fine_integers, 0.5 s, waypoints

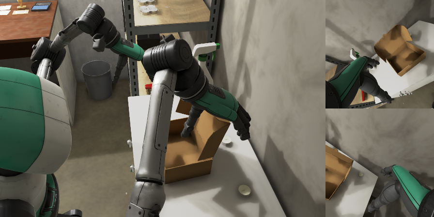R 543 -19 342, -1 0 -100, 100 0 -1, 96, tips 15 -12 123, 21 106 124, 4 106 125, -13 107 122, -28 104 102. L 395 314 257, -2 0 -100, -100 0 2, 96, tips 15 12 123, 21 -106 124, 4 -106 125, -13 -107 122, -28 -104 102. Camera 371 -446 795, 11 74 -66, 99 -15 0
54321,-1946,34232,-22161,-22132,107,9600,1492,-1202,12307,2112,10563,12424,394,10632,12533,-1256,10667,12163,-2815,10435,10223,39512,31418,25653,22142,-22144,-199,9600,1503,1198,12309,2110,-10566,12424,396,-10619,12530,-1255,-10691,12154,-2815,-10439,10221

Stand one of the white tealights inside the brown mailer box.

53831,-1919,29047,-22209,-22185,9,9600,1492,-1200,12307,2113,10562,12425,393,10631,12533,-1256,10665,12164,-2815,10434,10224,39174,31378,20356,22178,-22176,-78,9600,1503,1198,12309,2110,-10566,12424,396,-10619,12530,-1255,-10691,12154,-2815,-10439,10221
